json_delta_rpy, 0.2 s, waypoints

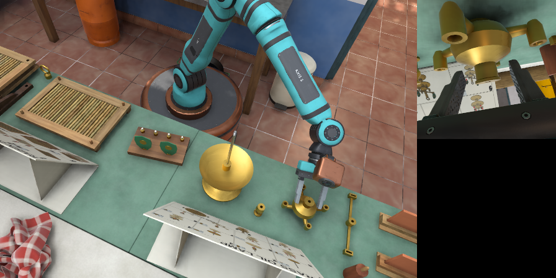R 628 626 68, 78 9 -62, -11 99 0, 60. Camera 1095 395 890, -56 -14 -81, -34 94 8

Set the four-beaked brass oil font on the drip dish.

{"arm": {"position": {"x": 0.1, "y": 0.2, "z": -0.3}, "grip": 0.22}}
